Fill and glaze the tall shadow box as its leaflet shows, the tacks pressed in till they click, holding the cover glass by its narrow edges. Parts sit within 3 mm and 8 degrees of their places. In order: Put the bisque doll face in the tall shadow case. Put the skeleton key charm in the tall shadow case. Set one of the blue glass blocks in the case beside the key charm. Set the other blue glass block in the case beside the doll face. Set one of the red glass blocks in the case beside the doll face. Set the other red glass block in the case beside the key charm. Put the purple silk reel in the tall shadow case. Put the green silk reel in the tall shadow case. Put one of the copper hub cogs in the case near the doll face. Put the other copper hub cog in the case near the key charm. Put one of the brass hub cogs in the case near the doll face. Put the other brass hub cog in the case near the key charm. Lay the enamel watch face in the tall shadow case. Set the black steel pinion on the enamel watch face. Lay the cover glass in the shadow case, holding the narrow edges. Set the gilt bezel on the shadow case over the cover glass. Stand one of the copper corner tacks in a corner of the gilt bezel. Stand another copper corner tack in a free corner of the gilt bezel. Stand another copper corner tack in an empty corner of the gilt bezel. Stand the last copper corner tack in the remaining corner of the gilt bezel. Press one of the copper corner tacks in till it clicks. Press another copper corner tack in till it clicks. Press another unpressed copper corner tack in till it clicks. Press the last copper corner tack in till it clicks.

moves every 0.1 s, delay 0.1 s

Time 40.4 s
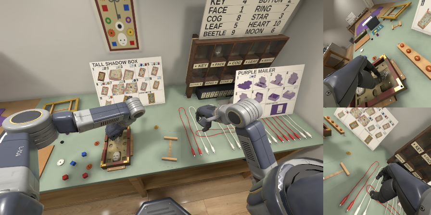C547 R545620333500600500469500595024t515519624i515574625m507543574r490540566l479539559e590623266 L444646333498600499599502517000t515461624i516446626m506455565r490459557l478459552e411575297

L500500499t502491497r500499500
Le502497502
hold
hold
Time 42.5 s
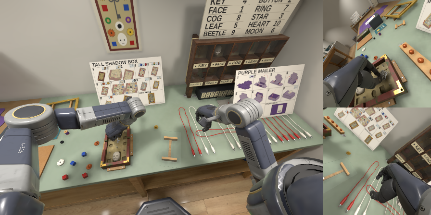C547 R545620333500600500469500595024t515519624i515574625m507543574r490540566l479539559e590623266 L442646333495600498597505524000t515461624i516446626m506455565r490458557l478459552e413571299

L500503499
L499503499
L499502499
hold
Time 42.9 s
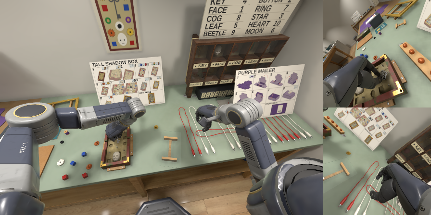C547 R545620333500600500469500595024t515519624i515574625m507543574r490540566l479539559e590623267 L442648333495600498597505524000t515461624i516446626m506455565r490458557l478459552e414572299

L500500499
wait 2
Lt502494498i501507498
Lt500498499i500502499
Lt500501500i500499500
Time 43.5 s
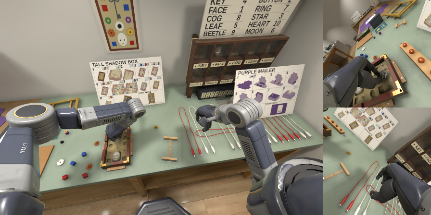C547 R545620333500600500469500595024t515519624i515574625m507543574r490540566l479539559e590623267 L442648333495600498597505524000t515461624i516445626m506455564r490458557l478459552e414572299

Lt500502500i500498500
Lt500503500i500497500
Lt500504500i499496500
Lt500504500i499495500m500500502r500502503l500500502
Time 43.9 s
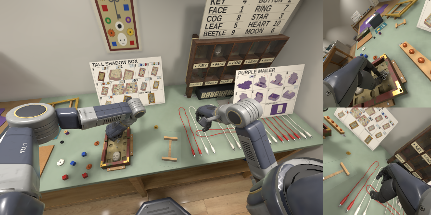C547 R545620333500600500469500595024t515519624i515574625m507543574r490540566l479539559e590623267 L442648333495600498597505524000t515464624i516443626m506455565r490458557l478459552e414572299

Li499497500m500501506r500503504l501502505
Lm500500505r500501506l500501504
Lm500499504r500500505
Lm500500502l500500502
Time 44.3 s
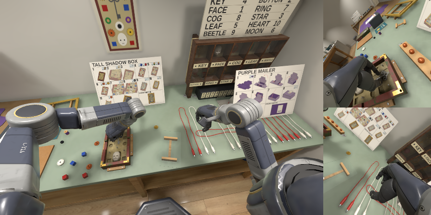C547 R545620333500600500469500595024t515519624i515574625m507543574r490540566l479539559e590623267 L442648333495600498597505524004t515467624i515439626m506456570r490460562l478460556e414572299

Lm500500502r500500502
Lm500500502r500500502
Lm500500502l500500501
Ll500500501
L500498499
L500490499m500501501l501501501
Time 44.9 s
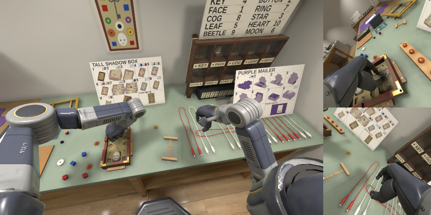C547 R545620333500600500469500595024t515519624i515574625m507543574r490540566l479539559e590623267 L442647333495600498597505524004t515467624i515439626m506455573r490460566l478460558e414572299

L499481499e498483501
L497476498500502500500m500501501e500469503
L495474497500505500500e498463500
L491482493500510500500e491472495
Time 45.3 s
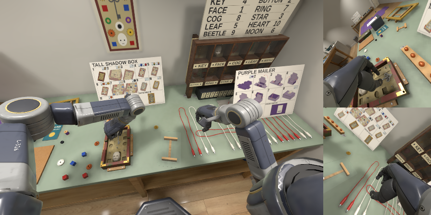C547 R545620333500600500469500595024t515519624i515574625m507543574r490540566l479539559e590623266 L442640333495600498597506522004t515467624i515439626m506456574r490460566l479461559e413560299

L486493491500514499500
L484498490499517499500
L483499490499518499500
L484500490500518499500
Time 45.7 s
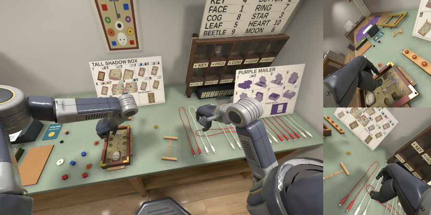C547 R545619333500600500469500595024t515519624i515574625m507543574r490540566l479539559e590623267 L435635329496600499600504495004t515467624i515439626m506457574r490460566l479461559e404553294

L484500489500517500500
L484499489500517500500
L484499490500518499500
L484499490500518499500
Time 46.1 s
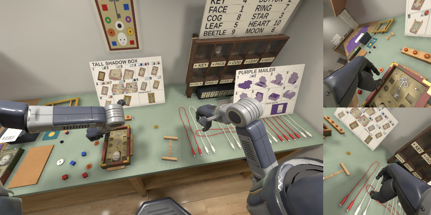C547 R545619333500600500469500595024t515519624i515574625m507543574r490540566l479539559e590623267 L428635325496600500595503468004t515467624i515439626m506457574r490460566l479461559e395549285

L484500490500517499500
L484500490500517499500
L484499490500518499500
L484499490500518499500e480493468
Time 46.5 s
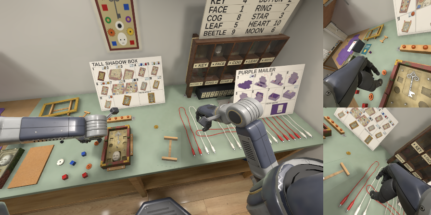C547 R545619333500600500469500595024t515519624i515574625m507543574r490540566l479539559e590623267 L422636321498600500585502447004t515467624i515439626m506457574r490460566l479461559e386544273

L484500489500517499500e479500464
L485500489500517499500e479504460
L485500490500518499500e481505456
L484499491500518499500e485502455
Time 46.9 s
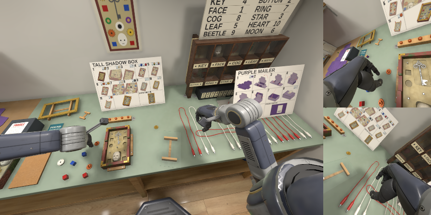C547 R545620333500600500469500595024t515519624i515574625m507543574r490540566l479539559e590623267 L415636317499600500567501426004t515467624i515439626m506457574r490460566l479461559e377546255

L484499490500517500500e490496458
L485500490500517500500e493496460
L486502491500516499500e496499464
L490510494500511499500e496508477
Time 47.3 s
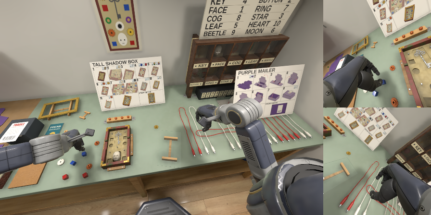C547 R545619333500600501469500595024t515519624i515574625m507543574r490540566l479539559e590623267 L407637313500600500542500409004t515467624i515439626m506457574r490460566l479461559e374544237

L496517496500505500500e496516492
L499515498e497515500
L500509499e498509501
L501504499
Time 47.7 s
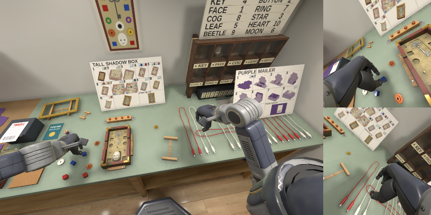C547 R545620333500600500469500595024t515519624i515574625m507543574r490540566l479539559e590623267 L406643312500600499538500407004t515467624i515439626m506457574r490460566l479461559e373550235

L501502499
hold
hold
L500499500
